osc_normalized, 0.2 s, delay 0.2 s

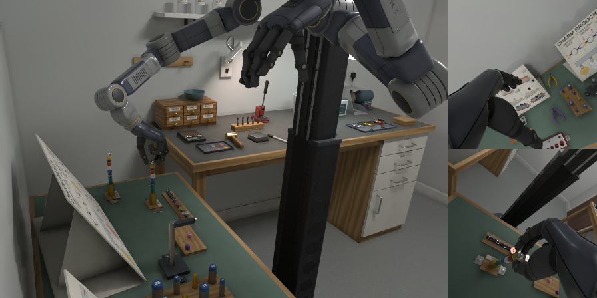R 442 -101 163, 0 0 -100, -100 6 0, 16, tips 15 31 125, 23 62 126, 7 62 126, -10 40 66, -22 39 60. L 383 422 514, 0 0 -100, -100 0 0, 96, tips 15 12 123, 21 -106 124, 4 -106 125, -13 -107 122, -28 -104 102. Base. Camera 753 922 617, -45 -82 -36, -88 47 5

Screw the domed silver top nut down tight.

[-0.003, -0.001, 0.006, 0.001, 0.001, 0.104, 1.00, 0.000, 0.018, 0.000, 0.000, -0.030, 0.001, 0.000, -0.016, 0.001, 0.000, 0.000, 0.000, 0.000, 0.000, 0.000, 0.000, 0.000, 0.000, 0.000, 0.000, 0.000, -1.00, 0.000, 0.000, 0.000, 0.000, 0.000, 0.000, 0.000, 0.000, 0.000, 0.000, 0.000, 0.000, 0.000, 0.000, 0.000, 0.000, 0.000, 0.000]
